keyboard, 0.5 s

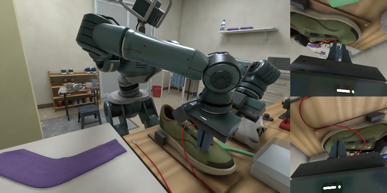R 170 234 316, 11 97 24, -56 -14 82, 5. L 227 210 351, -56 79 -24, 56 14 -82, 16. Base. Camera 1129, 1 31 95, 100 -5 0

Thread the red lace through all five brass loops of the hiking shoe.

R> d16 r3 w8 k1 e1 x5 L> a6 f17 s3
